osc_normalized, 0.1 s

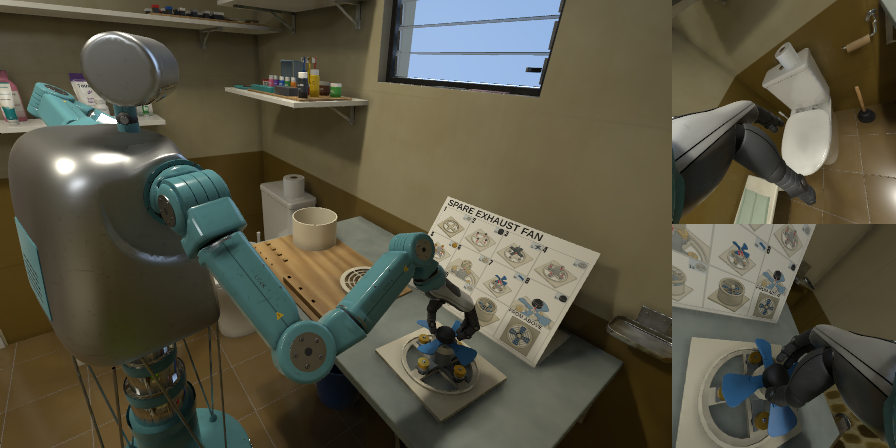R 420 -580 108, 0 1 -100, 50 -86 -1, 41, tips 14 18 124, 24 75 125, 7 74 125. L 366 447 156, 0 0 -100, -91 -42 0, 96, tips 15 12 123, 21 -106 124, 4 -106 125. Base. Camera -194 -767 627, 69 59 -42, 66 -75 4

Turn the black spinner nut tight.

[0.000, 0.000, 0.000, 0.002, 0.005, 0.288, 0.16, 0.000, 0.000, 0.000, 0.000, 0.000, 0.000, 0.000, 0.000, 0.000, 0.000, 0.000, 0.000, 0.000, 0.000, 0.000, -1.00, 0.000, 0.000, 0.000, 0.000, 0.000, 0.000, 0.000, 0.000, 0.000, 0.000, 0.000, 0.000]
